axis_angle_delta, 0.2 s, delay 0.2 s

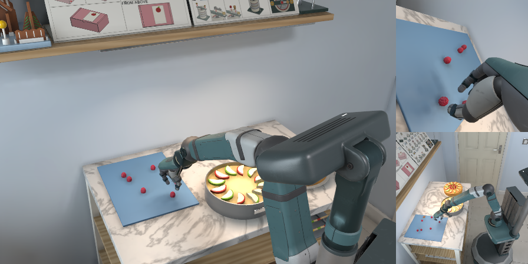R 610 -103 63, 2 -19 -98, 100 6 1, 17, tips 15 25 124, 15 69 125, 6 44 74. Base. Camera -200 635 894, 59 -63 -50, -72 -69 1

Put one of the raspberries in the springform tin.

position: 0.0 0.0 -2.1; rotation: -0.61 -0.18 -0.77 0.2; gripper: 1.7; thumb: 0.0 0.0 0.0; index: 0.0 0.0 0.0; middle: 0.0 0.0 0.0
base: 0.0 0.0 0.0
